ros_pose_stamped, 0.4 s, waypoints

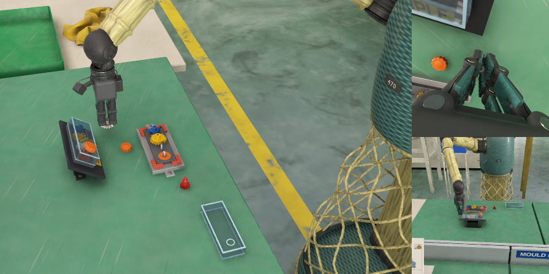R 883 -338 61, 0 -1 -100, -7 -100 1, 7. Base. Camera 1098 850 961, -32 -71 -63, -93 37 4
pose: {position: {x: 0.8827, y: -0.3376, z: 0.0608}, orientation: {x: 0.999, y: -0.033, z: 0.002, w: 0.004}}
gripper: {position: 0.0067}
base: {forward: 0.0000, left: 0.0000, turn_left: 0.000}

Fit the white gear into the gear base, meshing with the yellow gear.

pose: {position: {x: 0.8326, y: -0.2744, z: 0.1008}, orientation: {x: 0.999, y: -0.033, z: 0.002, w: 0.006}}
gripper: {position: 0.0002}
base: {forward: 0.0001, left: 0.0000, turn_left: 0.000}
